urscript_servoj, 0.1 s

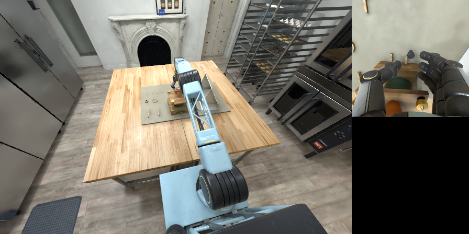R joints 0 70 -12 39 12 72 79, 991 -62 1033, 0 0 -100, 5 -100 0, 42, tips 0 -34 176, 30 31 178, 0 32 178, -30 31 178. Torso joints 645. Base. Camera 15 186 1792, 62 -14 -77, -22 -98 0
servoj([-0.0012, 1.2258, -0.2137, 0.6786, 0.2124, 1.2561, 1.3815])
rq_move(184)
set_thumb([0.000, -0.034, 0.176])
set_index([0.030, 0.031, 0.178])
set_middle([0.000, 0.032, 0.178])
set_ring([-0.030, 0.031, 0.178])
set_torso([0.645])
set_base([0.000, 0.000, 0.0000])

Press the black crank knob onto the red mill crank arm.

servoj([-0.0022, 1.2443, -0.2112, 0.6964, 0.2148, 1.2132, 1.3780])
